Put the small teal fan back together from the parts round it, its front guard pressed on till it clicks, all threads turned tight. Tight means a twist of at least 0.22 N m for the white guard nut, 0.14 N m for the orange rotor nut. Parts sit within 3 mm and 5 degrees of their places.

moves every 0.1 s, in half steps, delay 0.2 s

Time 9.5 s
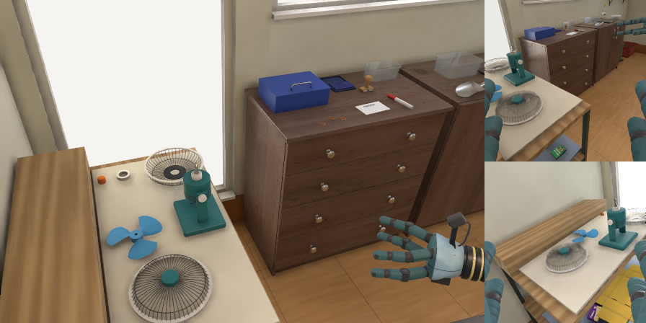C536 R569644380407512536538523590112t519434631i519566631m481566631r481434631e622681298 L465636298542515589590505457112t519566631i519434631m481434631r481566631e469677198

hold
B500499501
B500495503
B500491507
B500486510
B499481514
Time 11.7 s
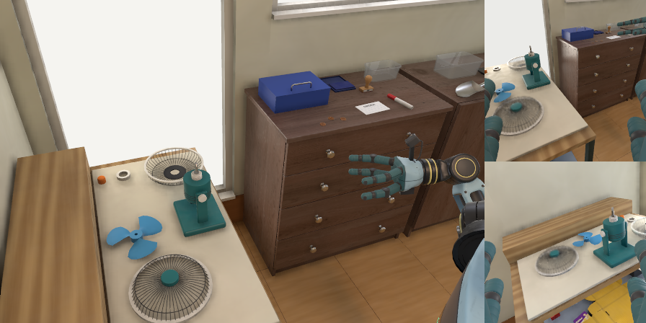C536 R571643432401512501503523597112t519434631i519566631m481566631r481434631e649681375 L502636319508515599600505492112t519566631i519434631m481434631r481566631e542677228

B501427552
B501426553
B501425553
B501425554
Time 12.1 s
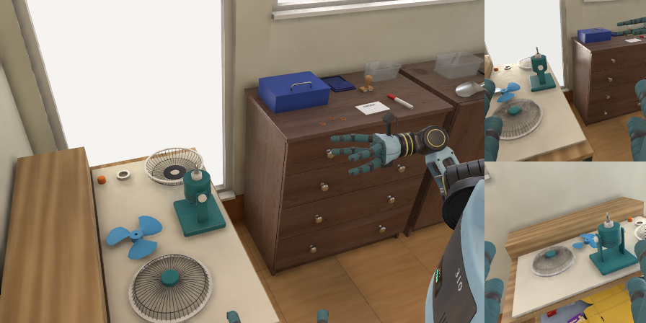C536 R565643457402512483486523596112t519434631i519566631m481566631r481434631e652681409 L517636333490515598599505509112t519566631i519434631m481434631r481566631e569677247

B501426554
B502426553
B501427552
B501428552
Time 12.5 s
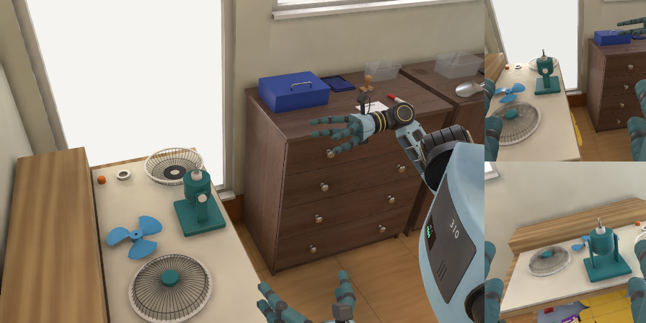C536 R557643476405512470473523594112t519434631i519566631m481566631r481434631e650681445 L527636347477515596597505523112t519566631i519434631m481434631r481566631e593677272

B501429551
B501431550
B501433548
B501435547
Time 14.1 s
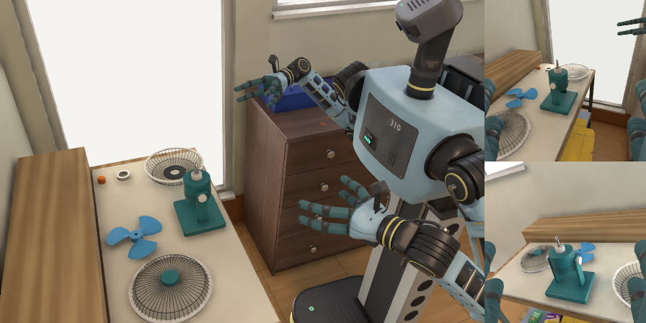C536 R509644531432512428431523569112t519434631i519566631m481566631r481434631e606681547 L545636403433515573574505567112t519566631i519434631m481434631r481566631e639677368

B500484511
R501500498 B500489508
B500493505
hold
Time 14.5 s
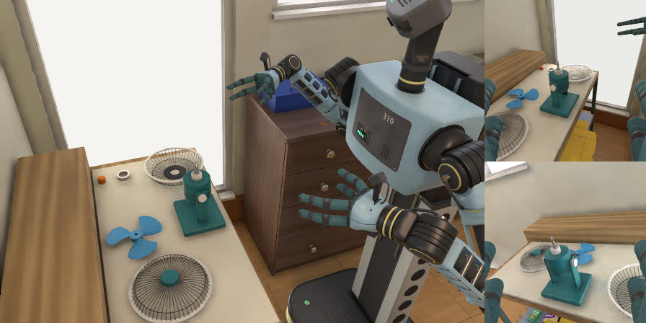C536 R504644534435512425429523566112t519434631i519566631m481566631r481434631e600681555 L545636408430515570571505570112t519566631i519434631m481434631r481566631e640677377

hold
hold
R503496499 L503498499
R500486500e500486500 L502486501e500486500
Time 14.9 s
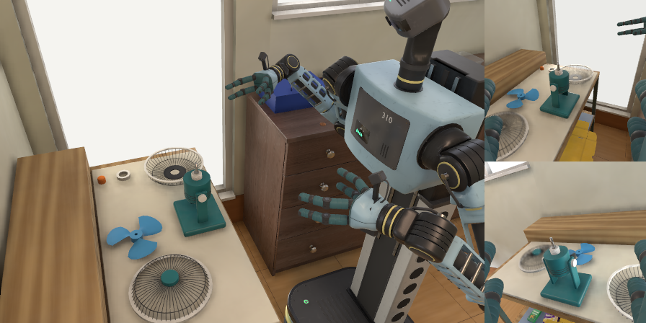C536 R503644534435512425428523566112t519434631i519566631m481566631r481434631e598681556 L545636409430515570571505570112t519566631i519434631m481434631r481566631e641677379

R499470502e500470500 L501470503e500470500
R500452500e499454502 L499450502e499454497
R502438501e496446505 L500438500e494444493
R502434501e495444507 L500434500e495442492
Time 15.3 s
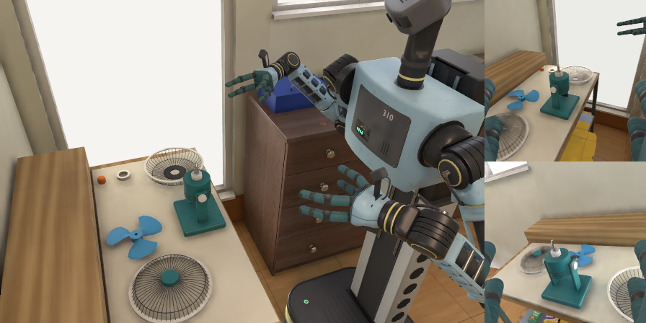C536 R503640534435512425428523566112t519434631i519566631m481566631r481434631e598680557 L545633409430515570571505570112t519566631i519434631m481434631r481566631e641675379

R502440501e497446503 L503440499e497444497
R502446501e499448502 L502444501e500446500
R502448501e501448498 L502448501e501448503
R500454500e504448495 L502456501e504450506
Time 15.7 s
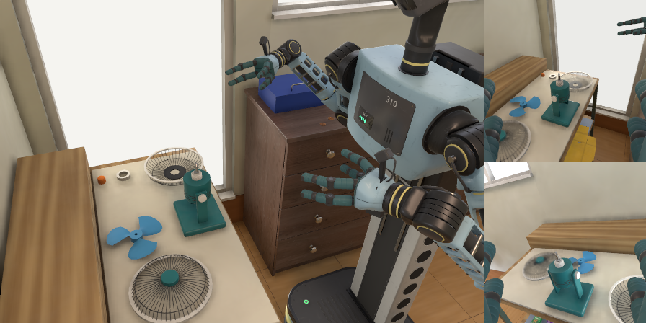C536 R504631534435512425428523566112t519434631i519566631m481566631r481434631e598670558 L545623408430515570571505570112t519566631i519434631m481434631r481566631e640666378

R500468500e505458491 L500470500e507460511
hold
hold
hold
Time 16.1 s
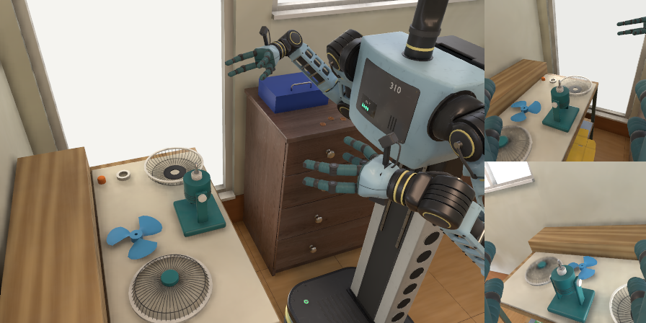C536 R503623534435512425428523566112t519434631i519566631m481566631r481434631e598662557 L545615408430515570571505570112t519566631i519434631m481434631r481566631e640657379

L502498501
hold
L502498501
R500500500502500501500t500506500i500494500m500494500r500506500
R494504498510498497500t500512500i500488500m500488500r500512500
R484510496523498496500t500511500i500489500m500489500r500511500
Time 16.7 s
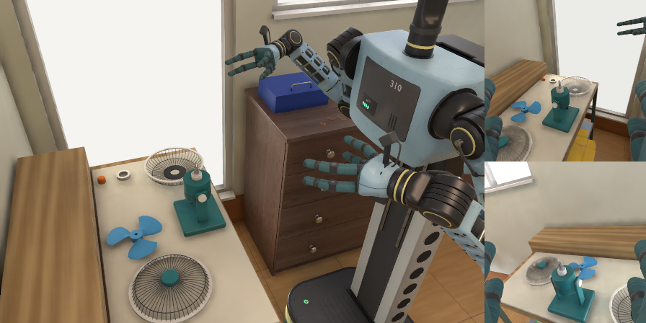C536 R503623534435512425428523566112t519434631i519566631m481566631r481434631e598661556 L545615409430515570571505570112t519566631i519434631m481434631r481566631e641656379

R469520492544496495500t500511499i500489499m500489499r500511499
R453532489565494497500t500511500i500489500m500489500r500511500
R441544486582490497500t500511500i500489500m500489500r500511500
R435554484591486496500t500512500i500488500m500488500r500512500
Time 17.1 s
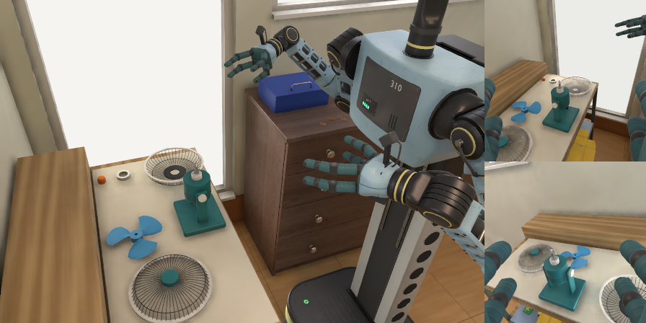C536 R501624533436521426428516567089t519448631i519553631m481553631r481447631e596658562 L545615408430515570571505570112t519566631i519434631m481434631r481566631e641656379

R434564483595480493500t500512500i500489500m500489500r500511500
R432574483593476490500t500512500i500489500m500489500r500511500
R434588482590472487500t500512500i500488500m500488500r500512500
R436602482589470486500t500512500i500488500m500488500r500512500
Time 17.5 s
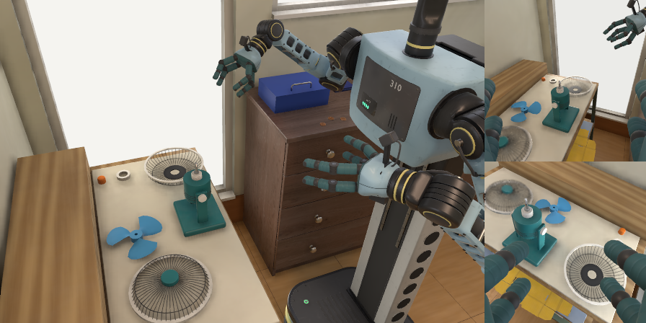C536 R489636531444561444421482558058t519464631i519539631m481539631r481461631e583646580 L545615409430515570571505570112t519566631i519434631m481434631r481566631e641656379

R442616484580470485500t500505500i500488500m500488500r500512500e376364534
R451626488572470484500t500504500i500494500m500494500r500506500
R462636492558474483500i500498499m500498499r500502499
R474640496546478485500t500509498i500489497m500489497r500511497
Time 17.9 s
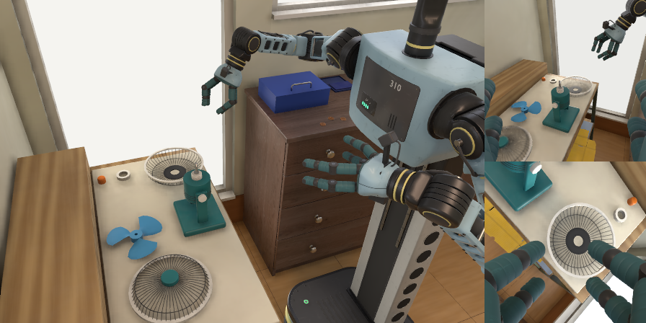C536 R479651528456584469412467533034t519476631i519527632m481527632r481473632e562625590 L545615409430515570571505570112t519566631i519434631m481434631r481566631e641656379

R483640500535484487500t500501500i500498500m500498500r500502500e388384451
R489636500527486491500e389398430
R494622500520490493500e393424415
R496604500515492493500e408442414
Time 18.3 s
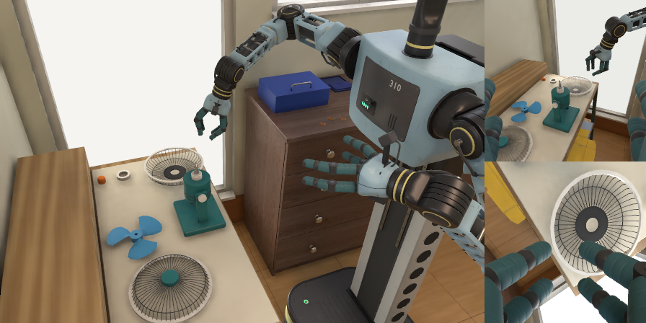C536 R473678528468594492405469509023t519480631i519520630m481520630r481480630e542603587 L545615409430515570571505570112t519566631i519434631m481434631r481566631e641656379

R498574499510494495500e431466427
R501548498506496496500e454480446
R503524499e475492469
hold
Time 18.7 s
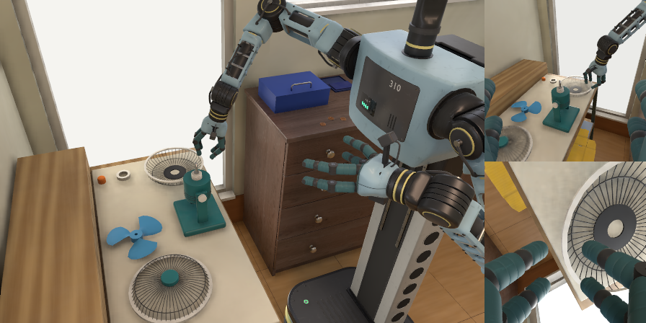C536 R472695528472596500404472501027t519478631i519522631m481522631r481478631e526592573 L545615408430515570571504570112t519566631i519434631m481434631r481566631e641656379

R502502501
hold
hold
hold
hold
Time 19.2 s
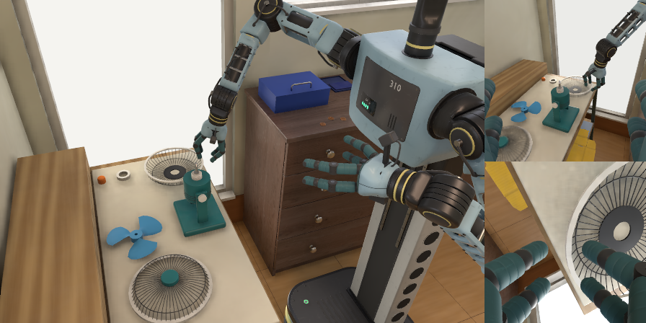C536 R472697528473596500404473501027t519478631i519522631m481522631r481478631e523590569 L545615409430515570571505570112t519566631i519434631m481434631r481566631e641656379

hold
hold
R502498501
hold
R504496501
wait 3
R500506500
R496516500e484496479
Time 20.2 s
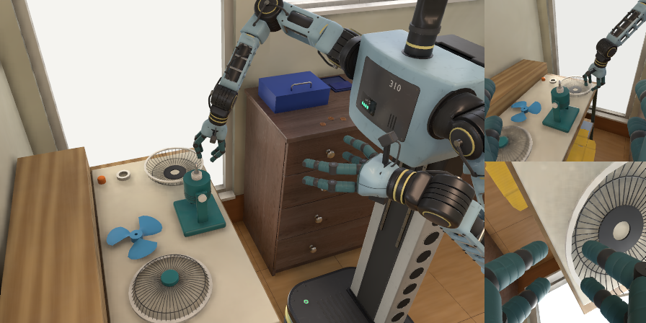C536 R473697528473596500404473501027t519478631i519522631m481522631r481478631e523590569 L545615409430515570571505570112t519566631i519434631m481434631r481566631e641656379

R489532500501498503500e472498462
R485544501e464498448
R485550501e461504440
R487548500e458502429
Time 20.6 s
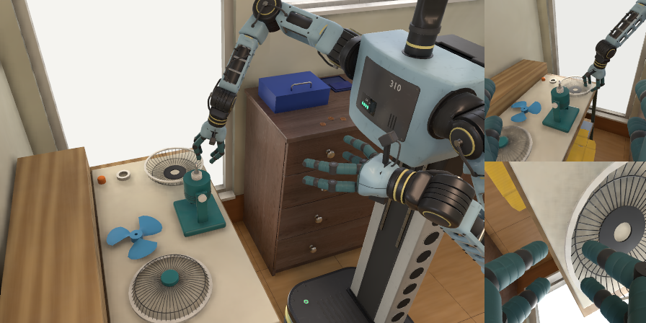C536 R472699528473596500404473501027t519478631i519522631m481522631r481478631e521590567 L545615409430515570571505570112t519566631i519434631m481434631r481566631e641656379

R492540499e457488409
R494528500e460478395
Re473480417
hold
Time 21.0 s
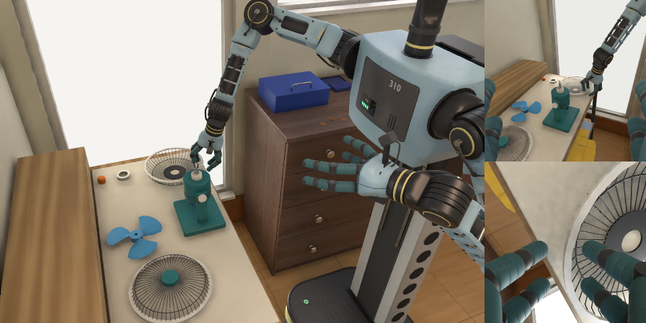C536 R469708528472596500404472500027t519478631i519522631m481522631r481478631e514590555 L545615409430515570571505570112t519566631i519434631m481434631r481566631e641656379

hold
Rt500505500i500495500m500495500r500505500
hold
Rt500505500i500494500m500494500r500505500
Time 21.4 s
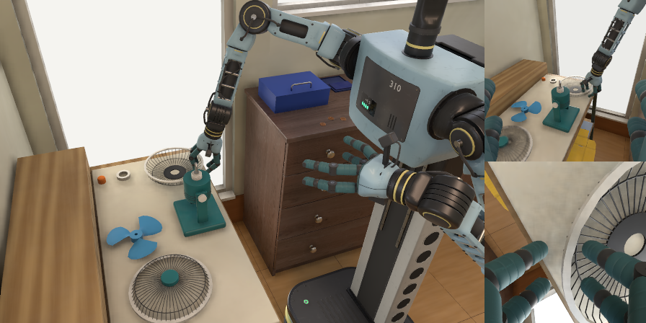C536 R468710528472596500404472500027t519478631i519522631m481522631r481478631e511587545 L545615408430515570571504570112t519566631i519434631m481434631r481566631e641656380

Rt500505500i500495500m500495500r500505500
Rt500505500i500495500m500495500r500505500
Rt500505500i500495500m500495500r500505500
Rt500506500i500494500m500494500r500505500
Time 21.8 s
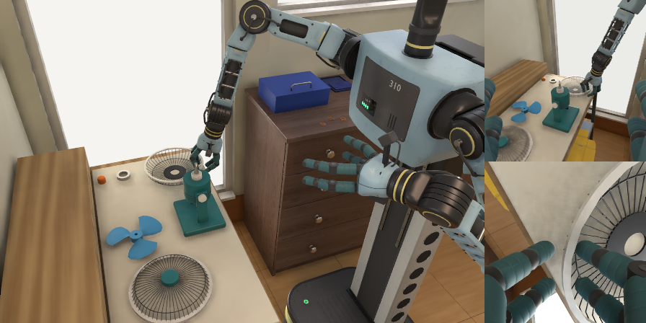C536 R468710528472596500404472500015t519484631i519516631m481516631r481484631e511587545 L545615408430515570571505570112t519566631i519434631m481434631r481566631e641656379

Rt500506500i500495500m500495500r500505500
Rt500506500i500494500m500494500r500505500
Rt500505500i500494500m500499500r500506500
Rt500507497i500490496m500489496r500510496
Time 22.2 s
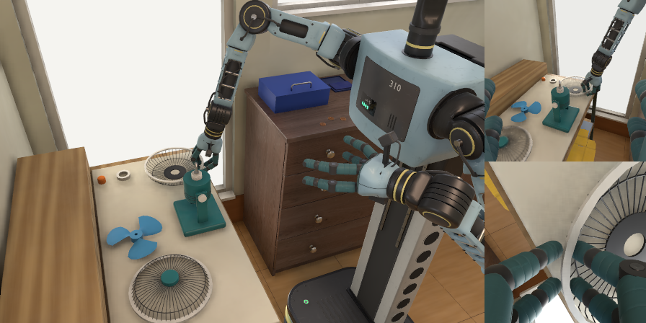C536 R468710528472596500404472500002t519491631i519510631m481510632r481490631e511587545 L545615408430515570571505570112t519566631i519434631m481434631r481566631e641656379

Rt500521487i500470480m500469480r500529481
Rt500531475i500457459m500456460r500540462
Rt500533472i500455452m500455453r500542456
R502498501t499528479i500459461m500459462r500537466
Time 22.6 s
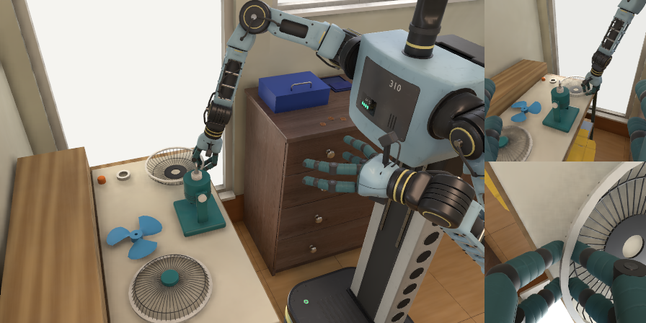C536 R468710528472596500404472500000t519495631i519507631m481507631r481496630e511587545 L545615408430515570571505570112t519566631i519434631m481434631r481566631e641656379

R502490501t499523485i500464470m500464471r500531475
R502480501e507488511
R502458501e517478534
R502440501e528472556
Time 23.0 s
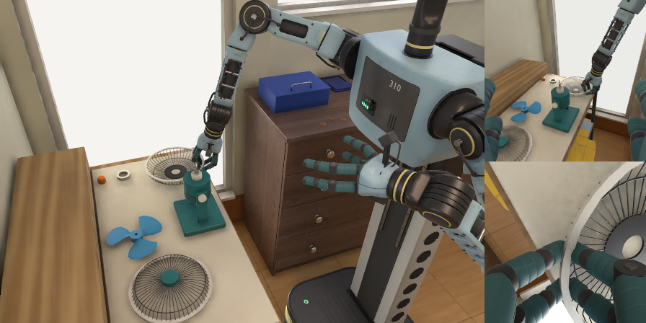C536 R468709528472596500404472500000t519496629i519506631m481506631r481497629e511587545 L545615408430515570571505570112t519566631i519434631m481434631r481566631e641656379

R504426501e537472567
R504426500t499526481i500461464m500460465r500535470e537474561
R503438499t499529478i500458458m500458459r500538464
R501456498t499531475i500456452m500455453r500540459
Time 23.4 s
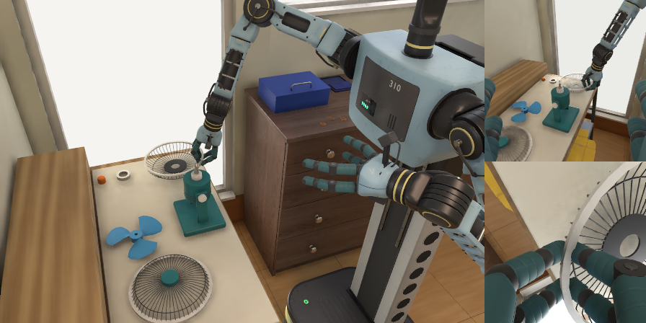C536 R468701528472596500404472500000t519496629i519506631m481506631r481497629e515583553 L545615408430515570571504570112t519566631i519434631m481434631r481566631e641656380

hold
hold
R502496501
hold
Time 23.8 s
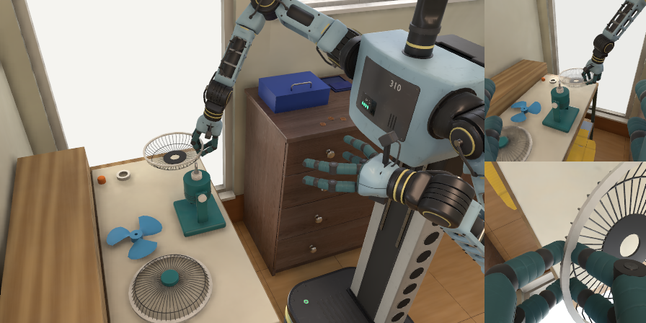C536 R468693528472596500404472500000t519496629i519506630m481506631r481497629e519579558 L545615409430515570571505570112t519566631i519434631m481434631r481566631e641656379

hold
hold
R505490493
R509478486499498502500
R518454470499494502500
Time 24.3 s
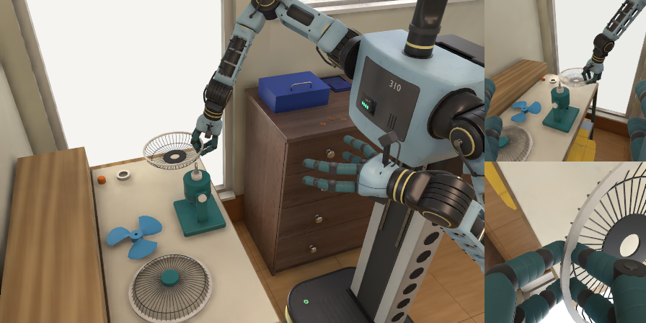C536 R468692528472596500404472500000t519496629i519506630m481506631r481497629e519579559 L545615409430515570571505570112t519566631i519434631m481434631r481566631e641656379

R525434456499492502500e524470515
R534410438499488502500t498531476m500455452r500540460e533466521
R540392428499486502500
R543380420499484504500
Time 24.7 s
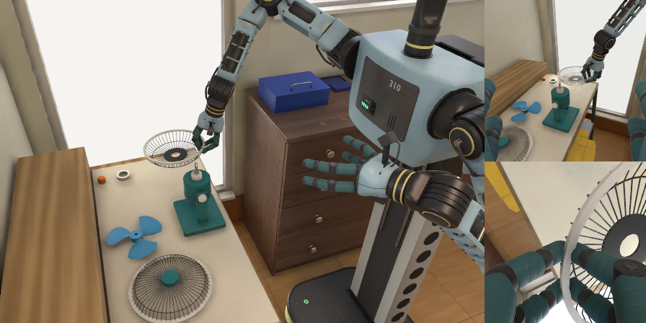C536 R470686524472596499404472498000t519496629i519506630m481506631r481497629e522575560 L545615409430515570571504570112t519566631i519434631m481434631r481566631e641656379

R547376415499484504500
R548378411499484504500e531462503
R552386408499482502500e522470498
R556414397500480504500e500482483
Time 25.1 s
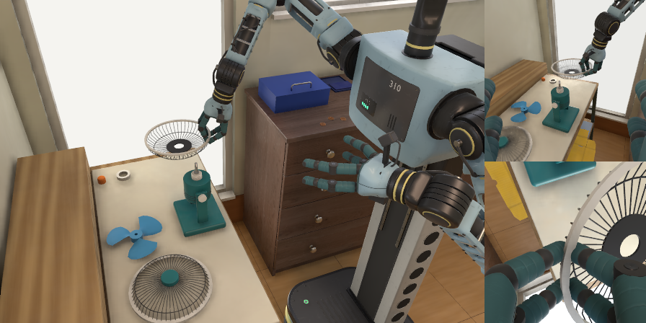C536 R477667511470595496405470490000t519496629i519506630m481506631r481497629e529567562 L545615409430515570571505570112t519566631i519434631m481434631r481566631e641656379

R561448388500478504500i500456451r501539461e477496466
R557492393499480504500e457516456
R549526410499484504500e449532455
R535538436e454534463
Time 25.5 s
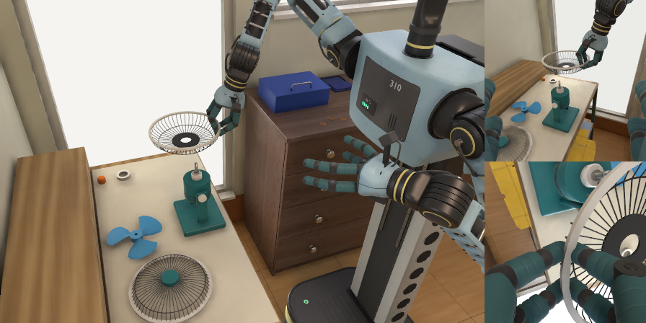C536 R486652494468595493408467480000t519496629i519506630m481506631r481497629e530563560 L545615409430515570571505570112t519566631i519434631m481434631r481566631e641656379

R524534460497492501500e467530475
R514520480
hold
hold
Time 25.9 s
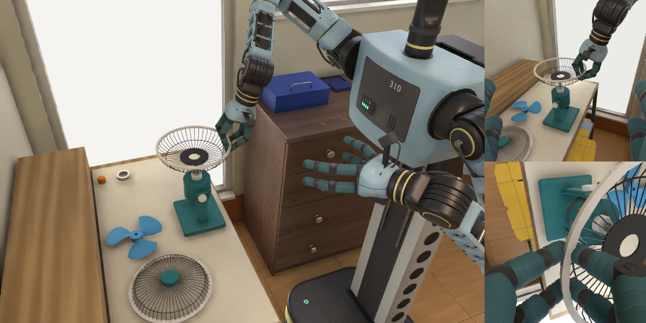C536 R492656481467594491410466473000t519496629i519506630m481506631r481497629e522568553 L545615408430515570571504570112t519566631i519434631m481434631r481566631e641656379

hold
hold
R500508500497500501500t499530477i501456450m501455451r501539462
R500518500
